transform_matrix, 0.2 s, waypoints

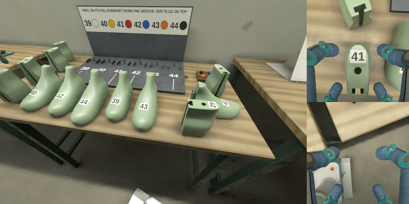R 383 -323 225, 31 -2 -95, -72 -66 -22, 65, tips 0 -40 123, 39 0 123, 0 39 123, -39 0 123. L 222 722 141, 34 14 -93, 86 -44 25, 68, tips 0 41 123, 41 0 123, 0 -41 123, -41 0 123. Base. Head 27 43. Camera 150 38 317, 65 33 -68, 45 -89 0
right matrix: 0.622 -0.720 0.308 0.383 -0.753 -0.658 -0.017 -0.323 0.215 -0.222 -0.951 0.225; gripper: 0.065; thumb: 0.000 -0.040 0.123; index: 0.039 0.000 0.123; middle: 0.000 0.039 0.123; ring: -0.039 0.000 0.123
left matrix: 0.371 0.864 0.339 0.222 0.890 -0.435 0.136 0.722 0.265 0.252 -0.931 0.141; gripper: 0.068; thumb: 0.000 0.041 0.123; index: 0.041 0.000 0.123; middle: 0.000 -0.041 0.123; ring: -0.041 0.000 0.123
base: 0.000 0.000 0.000
head: 0.471 0.749

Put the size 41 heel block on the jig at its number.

right gripper: 0.066; thumb: 0.000 -0.039 0.123; index: 0.040 0.000 0.123; middle: 0.000 0.040 0.123; ring: -0.040 0.000 0.123
left matrix: 0.372 0.866 0.335 0.214 0.893 -0.432 0.124 0.719 0.252 0.253 -0.934 0.126; gripper: 0.058; thumb: 0.000 0.033 0.123; index: 0.033 0.000 0.123; middle: 0.000 -0.033 0.123; ring: -0.033 0.000 0.123
head: 0.473 0.747
